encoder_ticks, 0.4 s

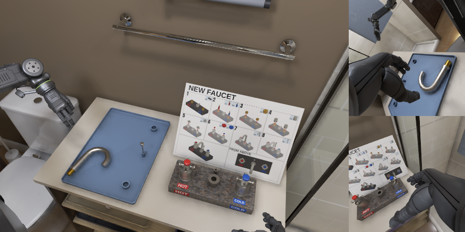R joints 9 76 -1 123 79 -54 76, 487 -275 260, 16 74 -66, 92 -35 -18, 81, tips 13 -10 103, 18 89 104, 3 90 105, -11 90 102, -24 88 86. L joints 103 88 -109 89 137 -82 -104, 402 418 189, 15 -17 -98, 11 98 -15, 51, tips 13 -7 104, 20 -71 105, 5 -71 105, -8 -34 56, -17 -32 50. Torso joints 764. Base. Camera 182 -295 885, 52 46 -72, 67 -74 1
2153,2912,2039,3444,2945,1437,2911,81,13,-10,103,18,89,104,3,90,105,-11,90,102,-24,88,86,3219,3055,803,3065,3610,1116,861,51,13,-7,104,20,-71,105,5,-71,105,-8,-34,56,-17,-32,50,764,0,0,2048

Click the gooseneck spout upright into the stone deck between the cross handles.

2154,2912,2037,3443,2945,1436,2910,81,13,-10,103,18,89,104,3,90,105,-11,90,102,-24,88,86,3147,2993,762,3055,3615,1192,937,50,13,-8,105,20,-71,105,5,-71,105,-8,-34,56,-17,-32,50,764,0,0,2048
